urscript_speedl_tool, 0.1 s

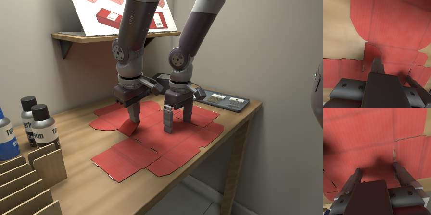R 61 332 599, 0 100 0, 67 0 74, 94. L -82 294 569, 1 98 20, 66 -16 73, 0. Base. Camera 347, 1 41 91, 100 -2 0

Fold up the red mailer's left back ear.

speedl(in_tool([0.000, 0.000, 0.000, 0.00, 0.00, 0.00]), a=5) # right
rq_move(0) # right
speedl(in_tool([-0.161, -0.091, -0.097, 0.21, -0.24, -0.01]), a=5) # left
rq_move(255) # left
set_base([0.000, 0.000, 0.00])
